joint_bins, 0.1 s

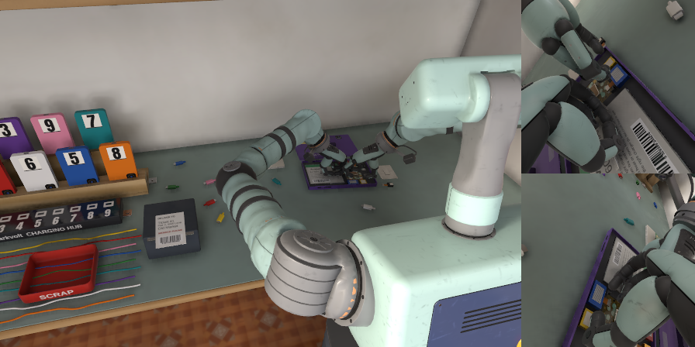R joints 106 65 -95 108 114 -40 -1, 527 -85 24, 0 -1 -100, 33 94 -1, 19, tips 14 17 91, 14 61 92, 5 36 62. L joints 89 33 -61 72 124 -77 -26, 575 -29 2, 0 -1 -100, 13 99 -1, 0, tips 15 -34 87, 16 -46 87, 5 -37 61. Torso joints 126. Base. Camera -176 375 683, 75 -18 -63, -23 -97 1

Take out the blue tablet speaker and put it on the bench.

125 124 134 122 139 120 113 60 128 128 128 128 128 128 128 128 128 128 128 128 128 128 128 128 6 128 128 128 128 128 128 128 128 128 128 128 128 128
